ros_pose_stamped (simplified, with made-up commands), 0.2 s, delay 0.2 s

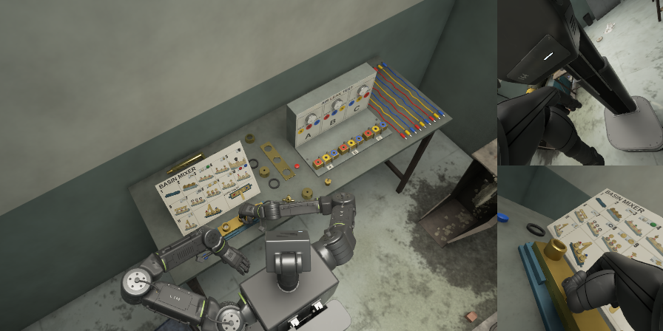R 492 -58 43, 19 24 -95, 80 53 29, 0, tips 32 37 66, 15 39 104, 5 34 54, -8 32 49, -19 31 45. L 262 100 220, 1 0 -100, 89 45 1, 78, tips 12 7 104, 18 -82 106, 4 -85 105, -10 -85 102, -24 -85 87. Base. Camera -209 191 1692, 48 -22 -85, -53 -85 -8
right_pose: {position: {x: 0.4918, y: -0.0582, z: 0.0430}, orientation: {x: 0.461, y: 0.874, z: 0.153, w: 0.029}}
right_gripper: {position: 0.0000}
right_thumb: {thumb_x: 0.0322, thumb_y: 0.0365, thumb_z: 0.0657}
right_index: {index_x: 0.0146, index_y: 0.0390, index_z: 0.1042}
right_middle: {middle_x: 0.0045, middle_y: 0.0342, middle_z: 0.0540}
right_ring: {ring_x: -0.0084, ring_y: 0.0316, ring_z: 0.0495}
right_little: {little_x: -0.0188, little_y: 0.0314, little_z: 0.0455}
left_pose: {position: {x: 0.2616, y: 0.1003, z: 0.2200}, orientation: {x: 0.522, y: 0.853, z: 0.001, w: 0.005}}
left_gripper: {position: 0.0777}
left_thumb: {thumb_x: 0.0123, thumb_y: 0.0068, thumb_z: 0.1041}
left_index: {index_x: 0.0176, index_y: -0.0816, index_z: 0.1065}
left_middle: {middle_x: 0.0037, middle_y: -0.0853, middle_z: 0.1052}
left_ring: {ring_x: -0.0102, ring_y: -0.0854, ring_z: 0.1023}
left_little: {little_x: -0.0235, little_y: -0.0847, little_z: 0.0875}
base: {forward: 0.0000, left: 0.0000, turn_left: 0.000}

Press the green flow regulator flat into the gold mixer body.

right_pose: {position: {x: 0.4916, y: -0.0598, z: 0.0263}, orientation: {x: 0.463, y: 0.874, z: 0.147, w: 0.027}}
right_thumb: {thumb_x: 0.0318, thumb_y: 0.0364, thumb_z: 0.0655}
right_index: {index_x: 0.0144, index_y: 0.0397, index_z: 0.1047}
right_middle: {middle_x: 0.0045, middle_y: 0.0344, middle_z: 0.0544}
right_ring: {ring_x: -0.0085, ring_y: 0.0318, ring_z: 0.0497}
right_little: {little_x: -0.0187, little_y: 0.0313, little_z: 0.0455}
left_pose: {position: {x: 0.2623, y: 0.1002, z: 0.2198}, orientation: {x: 0.522, y: 0.853, z: 0.001, w: 0.005}}
left_gripper: {position: 0.0776}
left_thumb: {thumb_x: 0.0122, thumb_y: 0.0067, thumb_z: 0.1041}
left_index: {index_x: 0.0180, index_y: -0.0851, index_z: 0.1053}
left_middle: {middle_x: 0.0037, middle_y: -0.0851, middle_z: 0.1052}
left_ring: {ring_x: -0.0103, ring_y: -0.0852, ring_z: 0.1023}
left_little: {little_x: -0.0235, little_y: -0.0850, little_z: 0.0879}
base: {forward: 0.0001, left: 0.0000, turn_left: 0.000}
